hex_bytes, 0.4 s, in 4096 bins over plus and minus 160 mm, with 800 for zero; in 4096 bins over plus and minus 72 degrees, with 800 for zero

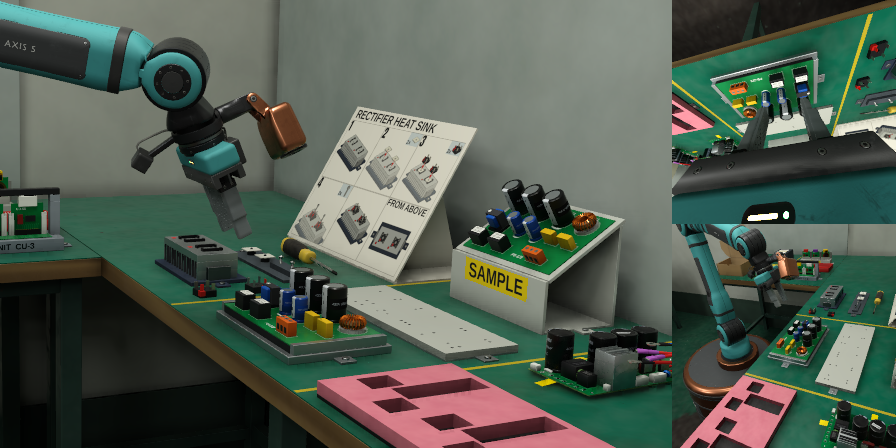R -128 287 1519, 35 92 19, -47 0 88, 46. Camera 442, 1 18 98, 100 -4 0

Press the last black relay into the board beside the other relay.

85D86E6448038207FF757
